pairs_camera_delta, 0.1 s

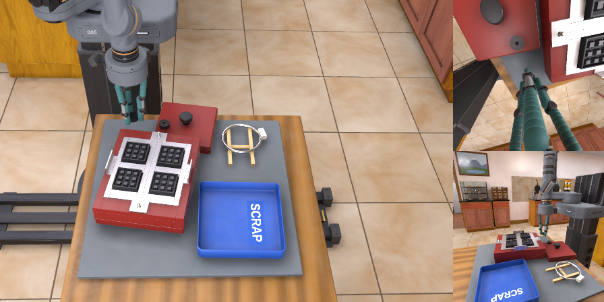R -250 -94 1392, -4 69 72, 43 67 -61, 26. Base. Camera 1895, 5 -68 -73

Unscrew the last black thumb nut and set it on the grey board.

position x=-2 y=+20 z=+29 rotation rx=+0.3 ry=+1.2 rz=+1.0 grip=-9 | base forward=+0 left=+0 turn_left=+0.0
